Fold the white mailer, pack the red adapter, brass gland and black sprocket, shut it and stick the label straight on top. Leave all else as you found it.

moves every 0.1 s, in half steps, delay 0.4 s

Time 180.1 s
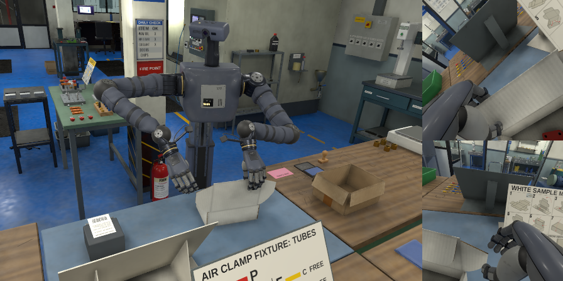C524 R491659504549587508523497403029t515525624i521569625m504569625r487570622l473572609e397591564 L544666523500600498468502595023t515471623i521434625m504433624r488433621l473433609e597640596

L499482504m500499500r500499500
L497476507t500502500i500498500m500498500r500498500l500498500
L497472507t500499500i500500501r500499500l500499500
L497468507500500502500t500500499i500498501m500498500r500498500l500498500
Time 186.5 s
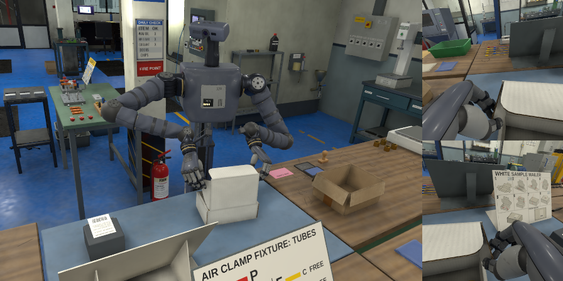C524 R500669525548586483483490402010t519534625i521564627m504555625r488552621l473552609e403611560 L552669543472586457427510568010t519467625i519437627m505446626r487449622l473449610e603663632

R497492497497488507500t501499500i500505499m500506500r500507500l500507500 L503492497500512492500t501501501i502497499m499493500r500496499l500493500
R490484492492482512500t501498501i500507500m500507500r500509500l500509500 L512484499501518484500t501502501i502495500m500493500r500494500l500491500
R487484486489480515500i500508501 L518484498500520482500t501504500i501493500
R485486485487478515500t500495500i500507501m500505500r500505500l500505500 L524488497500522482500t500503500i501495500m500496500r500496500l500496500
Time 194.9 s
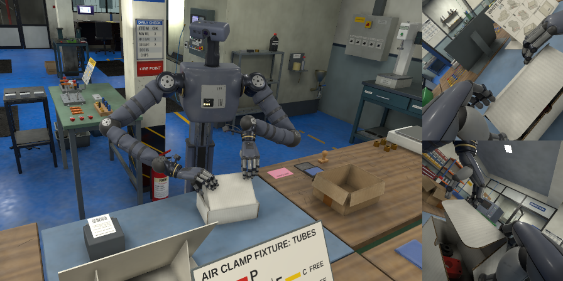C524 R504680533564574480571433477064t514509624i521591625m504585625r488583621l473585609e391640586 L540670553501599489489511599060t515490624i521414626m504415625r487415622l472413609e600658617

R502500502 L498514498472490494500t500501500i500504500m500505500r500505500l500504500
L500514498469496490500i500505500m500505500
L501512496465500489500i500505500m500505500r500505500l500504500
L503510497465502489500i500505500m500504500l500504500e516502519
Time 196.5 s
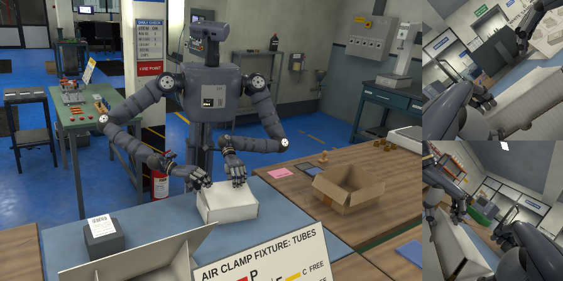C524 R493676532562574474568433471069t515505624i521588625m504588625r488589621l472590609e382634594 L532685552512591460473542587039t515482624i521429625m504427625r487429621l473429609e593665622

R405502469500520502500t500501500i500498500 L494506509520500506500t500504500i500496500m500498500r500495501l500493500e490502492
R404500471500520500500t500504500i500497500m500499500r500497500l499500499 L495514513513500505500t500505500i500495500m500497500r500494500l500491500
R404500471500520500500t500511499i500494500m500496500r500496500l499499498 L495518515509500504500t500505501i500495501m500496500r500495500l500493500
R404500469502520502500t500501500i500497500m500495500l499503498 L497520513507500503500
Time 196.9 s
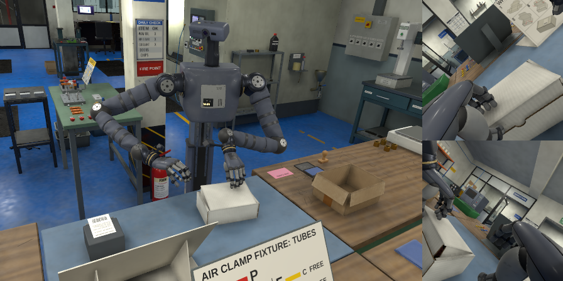C524 R473671529557575466564434461060t515510624i521585625m504586625r488585621l473585610e374628606 L529684553505598482470519594034t515477624i521429625m504427625r487429621l473430609e589664617

R401502466502520502500t500506500i500496500m500497500r500496500l499498498 L498522509504500501500t500502500m501500500
R401502466500520502500t500497500i500499500m500499500r500498500l500502499 L499522504
R401502466500520502500t500499500m500498500r500496500l500495500 L499520504
R401502466500520502500t500506499i500496500m500497500 Lm500501500
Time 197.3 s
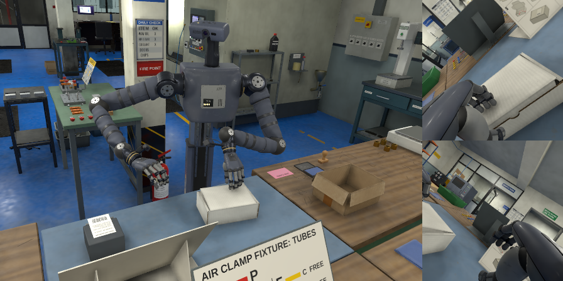C524 R452671522551575458558434452048t515518624i521579625m504583625r488582621l473581611e371623614 L528687556502600492470509595045t515483624i521424625m504421625r487423622l473421610e589665619

R400502464500520500500t499500500i500499500m500499500r500499500l500498500 L503494503502502500500t500501500i501500499m500499500r500498500l500498500
R400504464500520500500t500501500i500497500m500495500r500497500l500497500 L513454505502506500500m500501500
R400506464500520502500t500500501i500497500r500496500l500496500e502504500 L534422505500510500500t500502500i500498500m500499500r500497500l500497500
R401504466500518502500m500495500e503504493 L563426507500514500500t500502500
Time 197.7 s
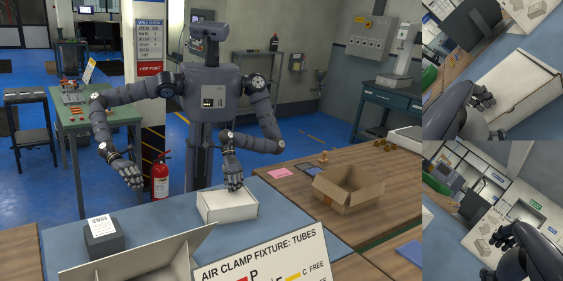C524 R430671514543576452551435443047t515517624i521577625m504580625r488578621l473581609e369621618 L527690557502600492470508595047t515484624i521422626m504421625r487423622l473421610e589666620

R417502473500516502500t500503500m500499500 L587442506500514500500t500503500i500497500m500498500r500498500l500498500
R456500487t501511498i500494499m500497500 L601454505500512500500i500499500e594454537
R491500496t500501500i500499500m500498500 L605458504500510500500t500502500i500498500m500498500r500498500l500498500e596444549
Ri500501500 L605456502500512500500e592438556
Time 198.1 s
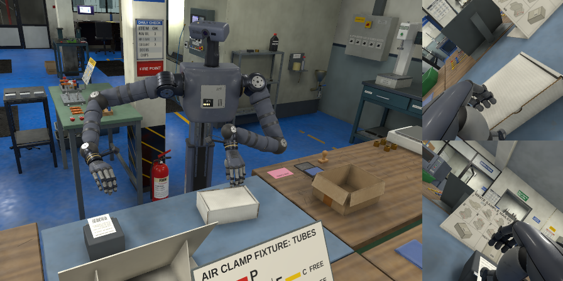C524 R407672506536576446542435436040t515520624i521573625m504575625r488574622l473576609e369621618 L532679558501600492476508597049t515485624i521421625m504421625r487420622l473418610e596662619

Rt499495501 L602452499500512500500t500502500i500498500m500497500r500498500l500498500e584432558
L599450495500512500500t500502500m500498500
L599448493498512500500t500503500i500498500m500497500r500498500l500498500
L599446493498512500500
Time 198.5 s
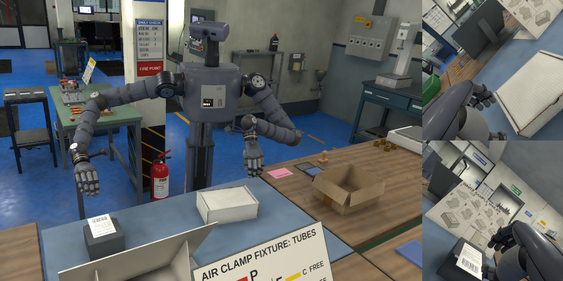C524 R399672503532577444539436434031t516525624i521570625m504572625r488573621l473575609e369621617 L554669559501600492485508598054t515487624i521419625m504419625r487418622l473416610e616650630

L583452497498510500500
L545472499
hold
hold
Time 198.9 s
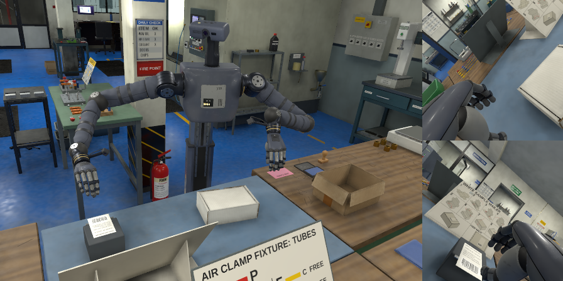C524 R399673503532577444539436434035t515522625i521572625m504572625r488573621l473575609e369621617 L576658558500600492494508599058t515490624i521417625m504416625r487416622l473413610e631634643

hold
hold
L500502502
L500504500
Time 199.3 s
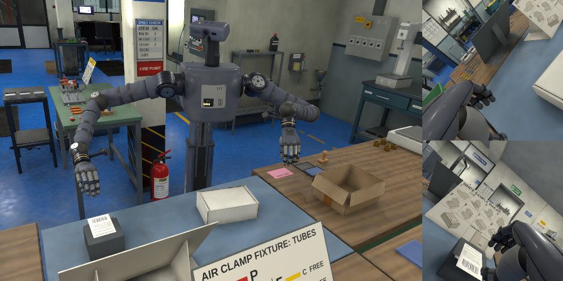C524 R399672504532577444539436434036t515522625i521572625m504572625r488573621l473575609e369621617 L584653557500600491497509600060t515491624i521416625m504415625r487416622l473413610e633629647

hold
hold
hold
hold
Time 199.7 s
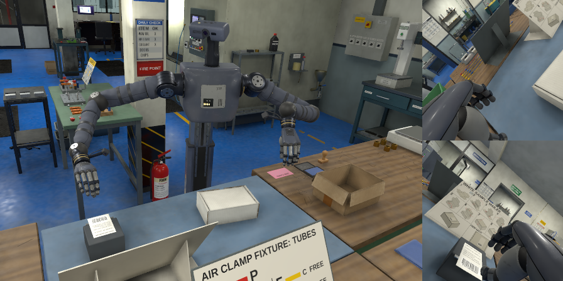C524 R399673504532577444539436434036t515522625i521572625m504572625r488573621l473575609e369621617 L584653557500600491497509600060t515491624i521416625m504415625r487416622l473413610e633630647

R497516505488500492500t500501500i500499500m500499500r500499500l500499500
R493534508476500485500i500498500m500498500r500498500l500498500
R494546509472500482500t500505499m500499500
R495548507470500484500t500502500i500498500m500498500r500498500l500498500
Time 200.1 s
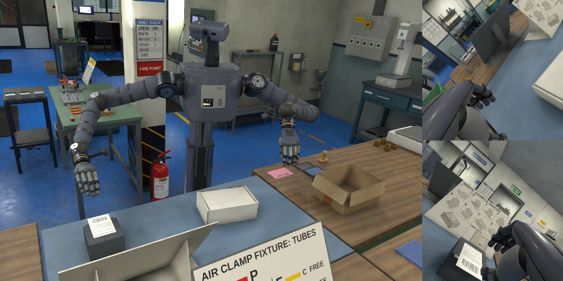C524 R399673503532577444539436434036t515522625i521572625m504572625r488573621l473575609e369621617 L584654557500600491497509600060t515491624i521416625m504415625r487416622l473413610e633630646

R499550504470502484500t500505499m500499500
R502550500472502482500t500501500i500498500m500497500r500497500l500497500
R509552486472500483500t500502500i500499500m500499500
R516550470472500485500t500507499i500496500m500499500
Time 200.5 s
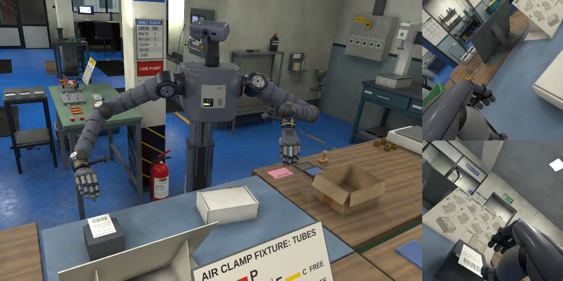C524 R397681505540560431531420448031t515525624i521570625m504570625r488571621l473573609e378641620 L584654557500600491497509600060t515491624i521416625m504415625r487416622l473413610e633630646

R523532462481500490500t500501500i500499500
R523514464493500495500t500506499i500497500m500498500
R518502470t500496501i500501500m500499500
R515498474 L501498504
